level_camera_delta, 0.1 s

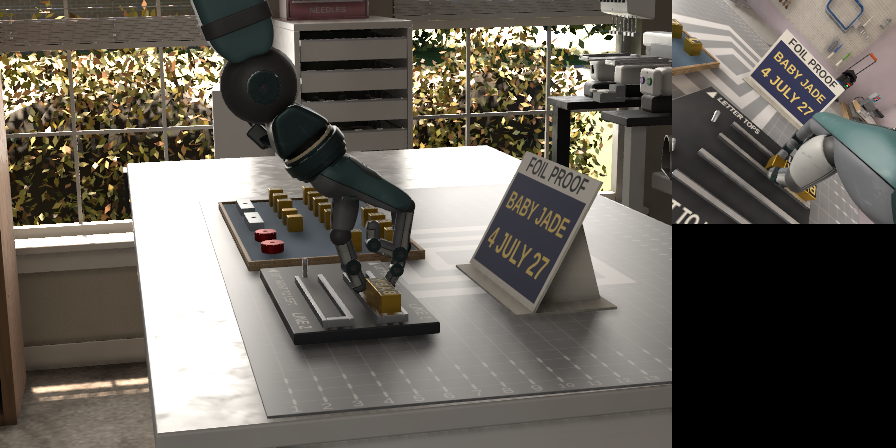R 34 307 1118, 0 100 1, 98 -1 18, 6, tips 15 32 124, 16 62 125, 7 45 62. Base. Camera 348, 0 22 98, 100 2 0

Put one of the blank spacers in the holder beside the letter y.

R500500500500500500494t501506498i501494498m500500500 B500500500
